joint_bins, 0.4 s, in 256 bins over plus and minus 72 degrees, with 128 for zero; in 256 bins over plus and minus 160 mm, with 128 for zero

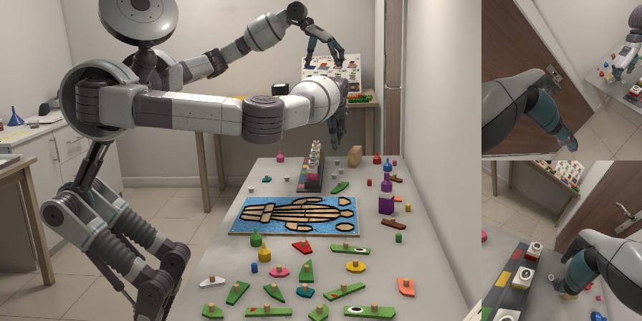R joints 114 5 -85 75 86 -56 -11, 752 304 89, 1 0 -100, 20 98 0, 26, tips 21 26 153, 22 90 154, 9 54 92. L joints 118 81 -58 85 95 -80 -12, 698 636 356, 0 0 -100, -96 30 0, 119, tips 22 14 152, 30 -130 154, 6 -130 154. Torso joints 348. Base. Camera 766 -1417 557, -21 93 -29, 98 20 -8

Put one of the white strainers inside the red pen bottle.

123 124 131 116 142 121 93 55 128 128 128 128 128 128 128 128 128 128 128 128 128 128 128 128 255 128 128 128 128 128 128 128 128 128 128 128 128 128
